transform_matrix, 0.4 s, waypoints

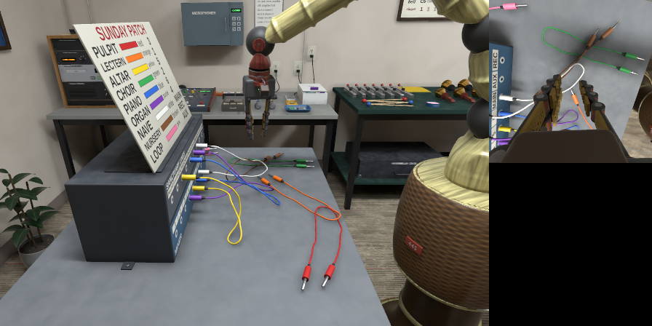R 566 -365 157, -2 -14 -99, -99 11 0, 32. Base. Camera 895 552 494, -27 -87 -42, -95 30 -1
matrix: -0.107 -0.994 -0.018 0.566 -0.985 0.108 -0.135 -0.365 0.137 0.004 -0.991 0.157; gripper: 0.032
base: 0.000 0.000 0.000

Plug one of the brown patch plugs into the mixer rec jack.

matrix: -0.555 -0.825 -0.102 0.518 -0.815 0.564 -0.130 -0.424 0.165 0.011 -0.986 0.096
